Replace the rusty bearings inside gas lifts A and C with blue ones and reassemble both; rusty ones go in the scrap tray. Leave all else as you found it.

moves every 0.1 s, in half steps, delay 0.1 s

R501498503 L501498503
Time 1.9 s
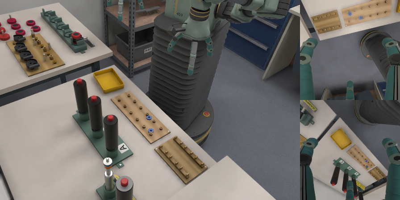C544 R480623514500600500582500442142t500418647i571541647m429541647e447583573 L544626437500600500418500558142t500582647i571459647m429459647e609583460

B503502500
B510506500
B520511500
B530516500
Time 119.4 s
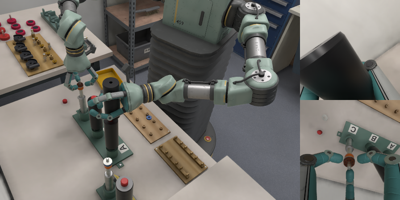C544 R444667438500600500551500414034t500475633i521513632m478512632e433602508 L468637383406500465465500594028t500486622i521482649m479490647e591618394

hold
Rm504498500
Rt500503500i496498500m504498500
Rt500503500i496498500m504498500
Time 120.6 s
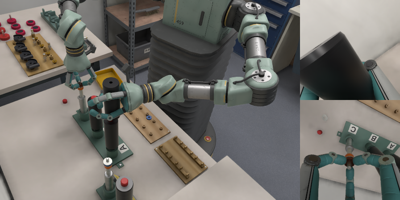C544 R444667438500600500551500414018t500483632i513508632m485509632e433602508 L468637383406500465465500594028t500485622i521482649m479490647e591618394

Rt500505498i495497497m507496497
Rt500505497i494497496m507496496
Rt500506497m508495496
R502492501
R502480501
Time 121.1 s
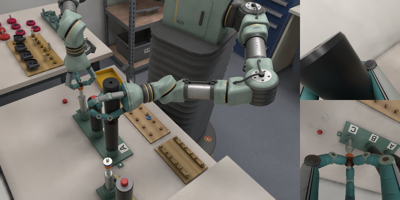C544 R444667438500600500550500414017t500483633i513508632m485509632e433602508 L468637383406500465465500594027t500487624i521482649m479489647e590618394

R502470501
R501464503
R500458509500496500500
R498450519502490501500
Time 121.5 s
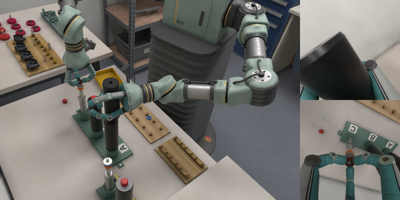C544 R444662438500600500551500414017t500483633i513508632m485509633e433599508 L468637383406500465465500594028t500486623i521482649m479490647e590618394

R491464542503484503500
R484502572503480503500
R478536596505478504500
R474554603503478503500
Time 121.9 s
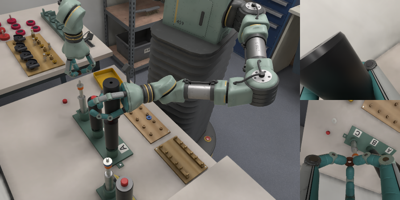C544 R442659447498600501559502420017t500483633i513508632m485509633e431595514 L468637383406500465465500594028t500486623i521482649m479489647e591618394

R477560602503478503500
R486562602505480504500
R498562600505480504500
R511562600505480504500
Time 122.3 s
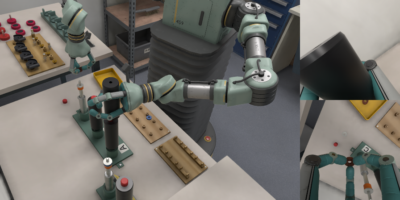C544 R438670466495600503570506429017t500483633i513508632m485509633e426600531 L468637383406500465465500594027t500487623i521482649m479489647e591618394

R523562597503478503500
R538562595503478503500
R546562590503480503500e497526549
R554562587505480504500
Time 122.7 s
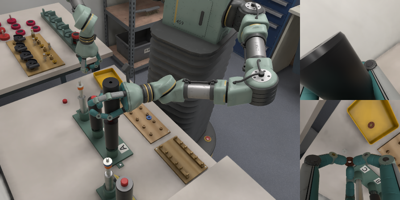C544 R443683484492600504579509440017t500483633i513508632m485509633e424606545 L468637383406500465465500594028t500486623i521482649m479490647e591619394

R556562583505480504500
R556564579505480504500t500505497i494496496m508495494
R546564568503482503500
R532556546501486503500
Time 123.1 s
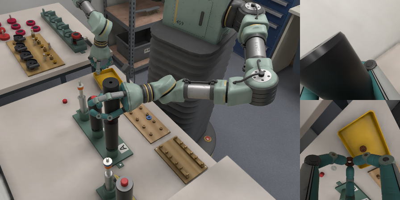C544 R453695499489599505586513451017t500483633i514508632m485509633e424612552 L468637383406500465465500594027t500487624i521482649m479489647e590619394

R518540524501490503500
R508520510
hold
hold
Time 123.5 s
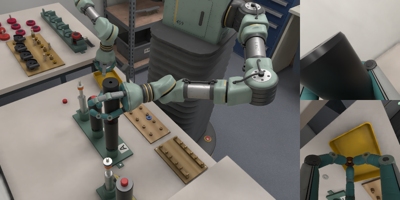C544 R456703504487599505589514456017t500483633i514508632m485509633e424617552 L468637383406500465465500594027t500487623i521482649m479489647e590619394

hold
R502512501
R501530503
R501542503e502520486
R502544501e503522484
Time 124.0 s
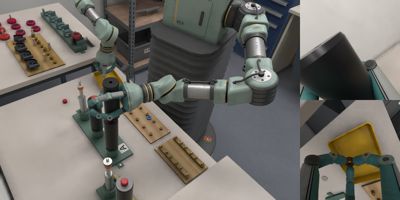C544 R456705504487599506589514456017t500483633i514508632m485509633e424619552 L468637383406500465465500594028t500486623i521482649m479490647e590619394

R503542499e502522486
R502536501e503522488
R502522501
hold
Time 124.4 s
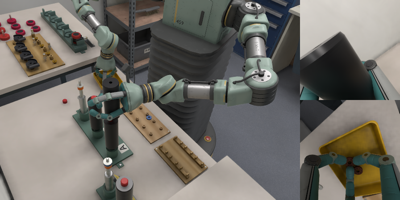C544 R456714504487599506589514456017t500483633i514508632m485509633e425623550 L468637383406500465465500594027t500487624i521482649m479489647e590619394

hold
hold
Rt500504497i495498497m505496496
Rt500501499i498499499m502499499
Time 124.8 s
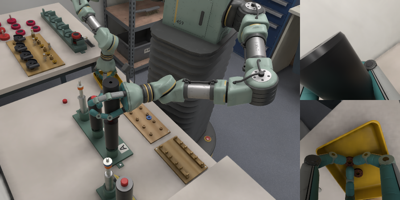C544 R456715504487599505589514456017t500483633i514507632m486508632e425624550 L468637383406500465465500594027t500487623i521482649m479490647e590619394

Rt500499500i501500500m499500500
Rt500498500i502501500m498501500
Rt500496500i504502500m497502500
Rt500494500i506504500m495503500
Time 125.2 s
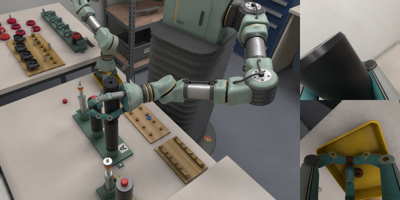C544 R456715504487599505589514456018t500482633i514508632m485508632e425624550 L468637383406500465465500594028t500486623i521482649m479490647e590619394

hold
hold
hold
hold
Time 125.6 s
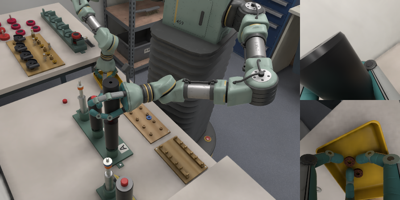C544 R456715504487599505589514456030t500476633i520511632m481511632e425624550 L468637383406500465465500594027t500487624i521482649m479490647e590619394

R502494501
R502476501
R502452501
R505426498498500499500
R512414492499498497500
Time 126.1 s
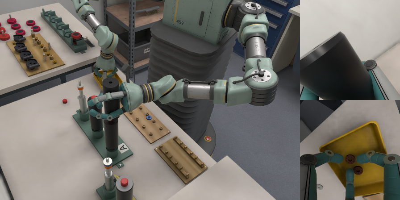C544 R456711504487599505589514456031t500476633i520511632m480511632e425622551 L468637383406500465465500594028t500486623i521482649m479490647e590619394

R536426466500496496500e498466457
R562450438500496496500e501484408
R582474419500496496500e510500370
R589490413498496495500
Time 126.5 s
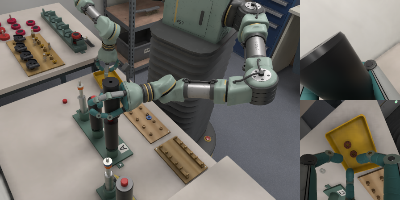C544 R461698498489599504590512457031t500476633i520511632m480511632e424616545 L468637384406500465465501594028t500486623i521482649m479490647e590618394

R589496413498496495500
R589498413498496495500
R591496414498496495500
R591498414498498495500e551516385
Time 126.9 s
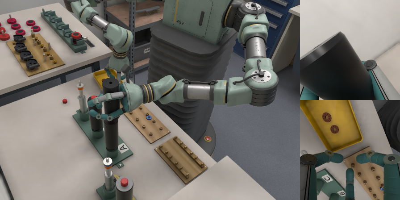C544 R477697481492600503591509460031t500476633i520511632m480511632e428619520 L468637383406500465465500594027t500487624i521482649m479490647e590619394

R589498413498498495500
R586498414498496495500
R586498414498496495500
R586498414495496496500
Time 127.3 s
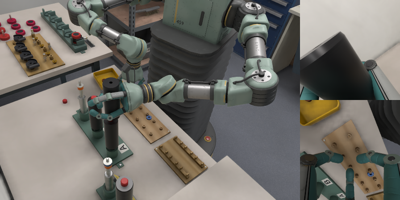C544 R493697464495600503592505461031t500476633i520511632m480511632e439622499 L468637383406500465465500594028t500486623i521482649m479490647e590619394

R585506416495496496500
R580516422496496494500
R559528444498496495500
R536534466
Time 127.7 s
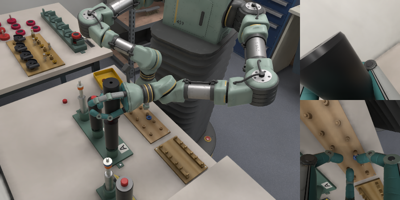C544 R509699447498600501593502464031t500476633i520511632m480511632e452626483 L468637383406500465465500594028t500486622i521482649m479490647e590618394

R515526487
hold
R501500503498500499500
hold
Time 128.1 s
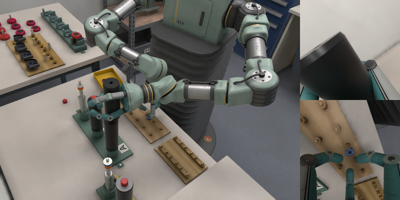C544 R514704442499600501594501465031t500476633i520511632m480511632e457630480 L468637383406500465465500594027t500487623i521482649m479490647e590618394

hold
R501516503500494500500t500499499i501501500m498501500
R501534503500490500500
R501542503500490500500
